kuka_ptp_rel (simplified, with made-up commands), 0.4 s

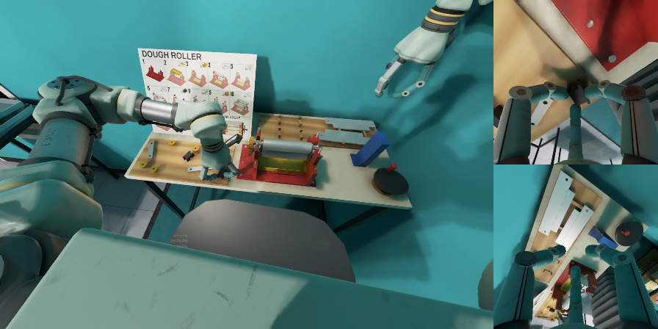R joints 117 29 -123 52 -96 110 -23, 623 -319 231, 0 0 -100, -100 -6 0, 36, tips 0 -26 147, 22 13 146, -23 13 147. L joints 86 41 -98 129 -130 101 -42, 375 157 17, 0 0 -100, -16 -99 0, 26, tips 0 23 132, 17 -10 132, -18 -11 133. Torso joints 308. Base. Camera 97 13 511, 56 10 -83, 18 -98 0

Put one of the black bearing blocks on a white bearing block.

R: GRIP(36.7)
L: PTP_REL {A1 5.94, A2 -6.66, A3 6.33, A4 1.61, A5 6.93, A6 6.27, A7 6.92}
L: GRIP(22.8)
